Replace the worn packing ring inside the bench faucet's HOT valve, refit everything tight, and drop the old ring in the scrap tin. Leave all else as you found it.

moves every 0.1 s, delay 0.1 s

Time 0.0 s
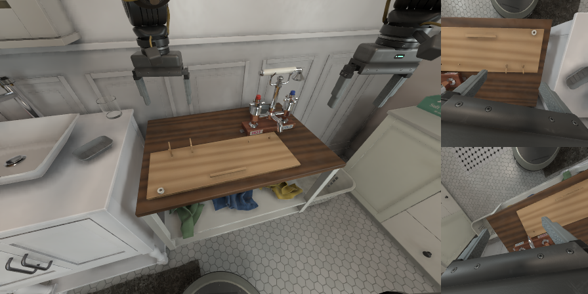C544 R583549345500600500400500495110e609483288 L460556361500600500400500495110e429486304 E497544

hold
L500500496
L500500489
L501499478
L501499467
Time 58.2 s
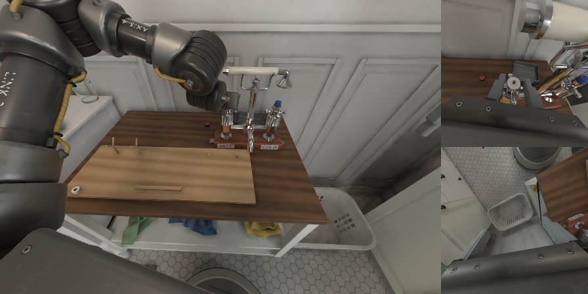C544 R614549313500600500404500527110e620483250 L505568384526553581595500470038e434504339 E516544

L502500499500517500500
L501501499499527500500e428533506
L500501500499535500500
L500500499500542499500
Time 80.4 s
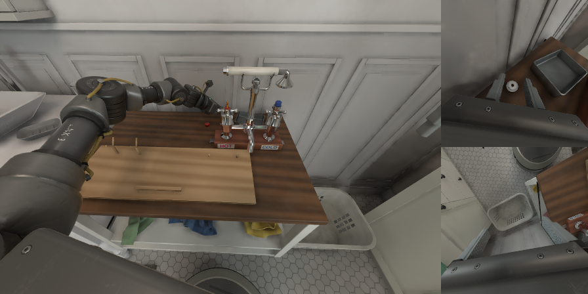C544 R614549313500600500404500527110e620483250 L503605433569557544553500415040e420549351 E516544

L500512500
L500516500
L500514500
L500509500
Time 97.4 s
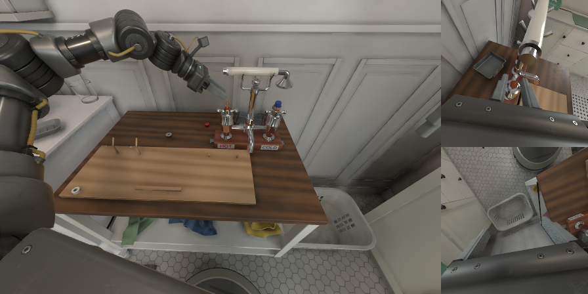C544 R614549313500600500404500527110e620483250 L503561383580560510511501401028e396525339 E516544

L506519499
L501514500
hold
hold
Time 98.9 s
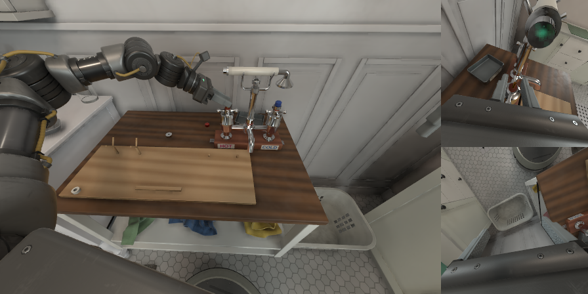C544 R614549313500600500404500527110e620483250 L506567383584553511513500401028e394533340 E516544

L499509499
L499509499
hold
hold
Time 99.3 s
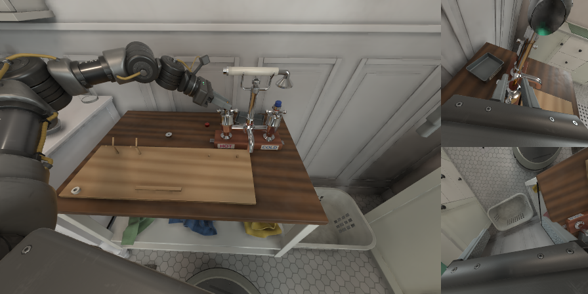C544 R614549313500600500404500527110e620483250 L506571382584553510513500401028e394535340 E516544

hold
L500500500501499499486
hold
L500500500500500500500
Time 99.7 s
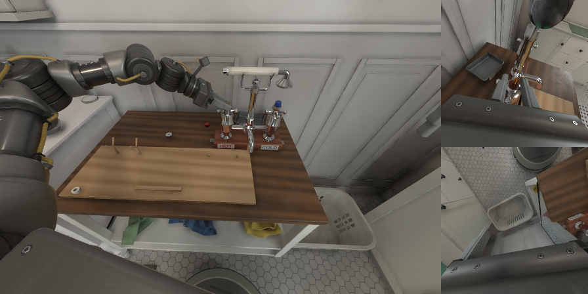C544 R614549313500600500404500527110e620483250 L506571382584553512513500401018e393536340 E516544

hold
hold
hold
L500494500
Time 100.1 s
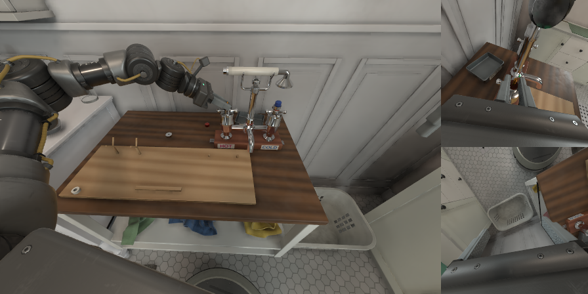C544 R614549313500600500404500527110e620483250 L506571382584553511513500401018e394535340 E516544

L500488500
L500481500
L500478500
L497477502
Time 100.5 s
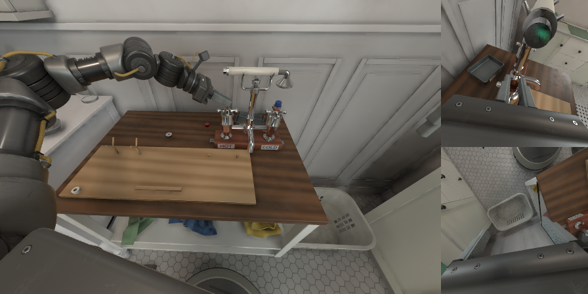C544 R614549313500600500404500527110e620483250 L506566383584553511513500401018e394534340 E516544

L492477507
L480485518500501500500
L469493528
L460503536500501500500
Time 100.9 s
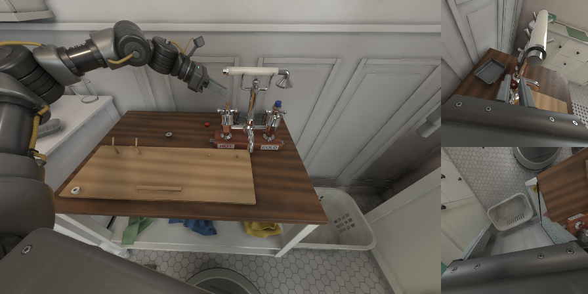C544 R614549313500600500404500527110e620483250 L501559387584553510512500401018e394530339 E516544

L457509539500501500500
L458518539500502500500
L460525537
L463534534500502500500
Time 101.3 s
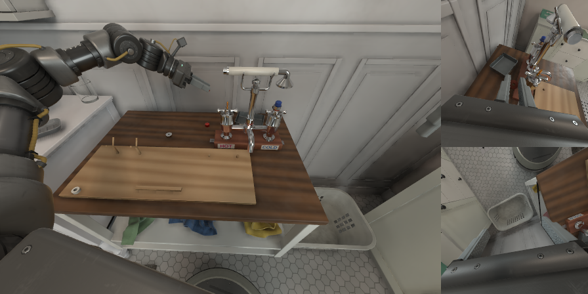C544 R614549313500600500404500527110e620483250 L485563401584553508510500400018e392531338 E516544

L467541530
L473548525500502500500
L479552519
L484557514500502501500
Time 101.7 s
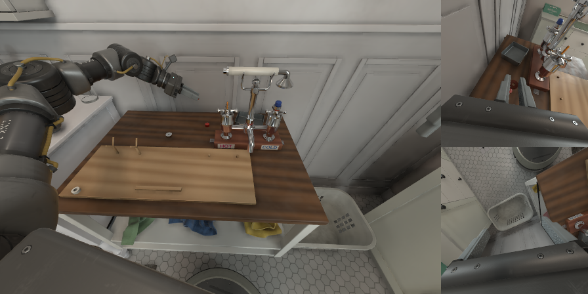C544 R614549313500600500404500527110e620483250 L473579412585553506507500400018e395537341 E516544

L488559510
L493557507501501500500
L495552504501501500500
L497539502
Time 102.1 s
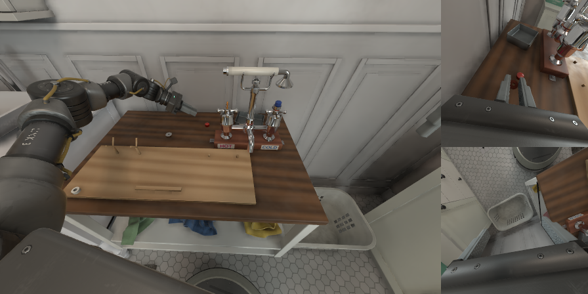C544 R614549313500600500404500527110e620483250 L469601416585553505506500400018e399548344 E516544

L499525500
L501511500500500500500
hold
L500500500
